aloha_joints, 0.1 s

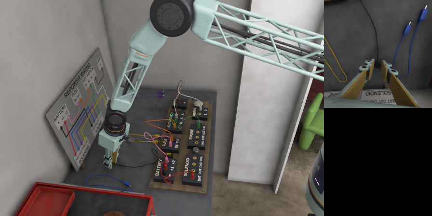R joints 5 68 86 -16 10 -154, 979 -96 28, 26 -7 -96, 27 96 0, 29. Torso joints 332. Base. Camera 528 738 1027, 17 -77 -61, -98 -18 -6
[0.084, 1.193, 1.503, -0.283, 0.181, -2.686, 0.16, 0.332, 0.000, 0.000, 0.000]

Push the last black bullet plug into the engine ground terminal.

[0.084, 1.196, 1.502, -0.283, 0.180, -2.685, 0.00, 0.332, 0.000, 0.000, 0.000]
